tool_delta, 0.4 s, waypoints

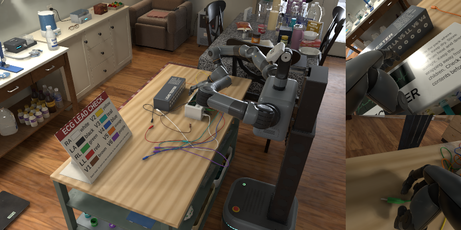R 392 1106 2068, 28 95 17, 24 10 -96, 11, tips 17 27 108, 26 66 109, 6 44 75, -13 40 66. L 191 1050 1735, 1 100 0, 91 -1 -41, 96, tips 17 31 111, 31 -123 112, 6 -125 112, -20 -125 109. Base. Camera 1129, 0 57 82, 100 0 0

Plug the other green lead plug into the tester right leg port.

R500500500500500500499t500500500i500500500m500500500r500500499 L501500504500500500500t500500501i500501501m500501501r500501501 B500500500
